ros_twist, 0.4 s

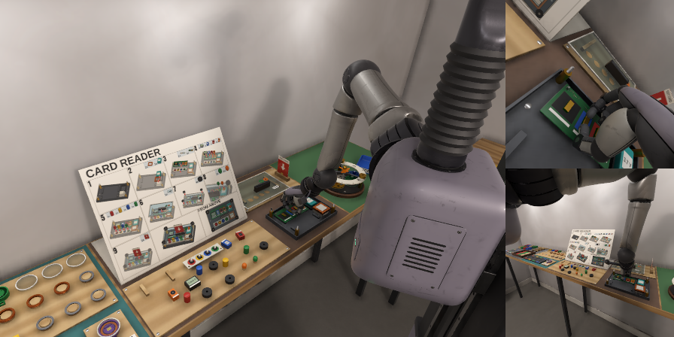R 307 -433 4, -1 5 -100, 86 -51 -4, 6, tips 14 25 90, 16 50 91, 5 37 55, -8 35 49. Base. Camera 170 487 724, 25 -82 -52, -94 -32 6

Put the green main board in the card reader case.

twist: {linear: {x: 0.000, y: 0.001, z: -0.001}, angular: {x: 0.00, y: 0.00, z: 0.00}}
gripper: {position: 0.008}
thumb: {thumb_x: -0.002, thumb_y: -0.013, thumb_z: 0.003}
index: {index_x: -0.002, index_y: 0.016, index_z: 0.005}
middle: {middle_x: 0.000, middle_y: 0.000, middle_z: 0.000}
ring: {ring_x: 0.000, ring_y: 0.000, ring_z: 0.000}
cmd_vel: {linear: {x: 0.000, y: 0.000}, angular: {z: 0.000}}
